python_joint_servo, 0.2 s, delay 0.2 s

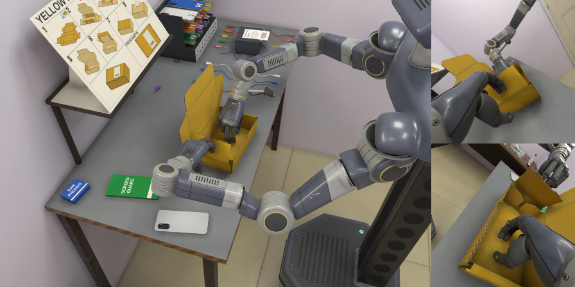R joints 33 75 -89 78 99 -59 -43, 511 -40 17, 0 0 -100, 15 99 0, 30, tips 16 23 124, 23 66 125, 6 68 125, -10 41 64, -21 40 58. L joints 26 61 -28 43 93 -108 -87, 551 159 93, -7 -50 -87, 13 86 -50, 50, tips 15 -15 124, 24 -79 125, 6 -80 126, -10 -40 66, -21 -39 59. Torso joints 540. Base. Camera 273 907 1005, 21 -65 -73, -96 -29 -2
right.servo_j([0.568, 1.305, -1.554, 1.365, 1.724, -1.027, -0.744])
right.gripper.move(0.030)
right.move_thumb(0.016, 0.023, 0.124)
right.move_index(0.023, 0.066, 0.125)
right.move_middle(0.006, 0.068, 0.125)
right.move_ring(-0.010, 0.041, 0.064)
right.move_little(-0.021, 0.040, 0.058)
left.servo_j([0.455, 1.057, -0.491, 0.757, 1.631, -1.879, -1.515])
left.gripper.move(0.050)
left.move_thumb(0.015, -0.015, 0.124)
left.move_index(0.024, -0.079, 0.125)
left.move_middle(0.006, -0.080, 0.126)
left.move_ring(-0.010, -0.040, 0.066)
left.move_little(-0.021, -0.039, 0.059)
torso.move(0.540)
base.move(0.000, 0.000, 0.000)

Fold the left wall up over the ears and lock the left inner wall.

right.servo_j([0.570, 1.280, -1.564, 1.354, 1.720, -1.014, -0.768])
right.gripper.move(0.028)
right.move_thumb(0.015, 0.025, 0.124)
right.move_index(0.024, 0.068, 0.125)
right.move_middle(0.006, 0.069, 0.125)
right.move_little(-0.021, 0.039, 0.058)
left.servo_j([0.413, 1.001, -0.472, 0.820, 1.643, -1.830, -1.476])
left.gripper.move(0.051)
left.move_middle(0.007, -0.082, 0.126)
torso.move(0.539)
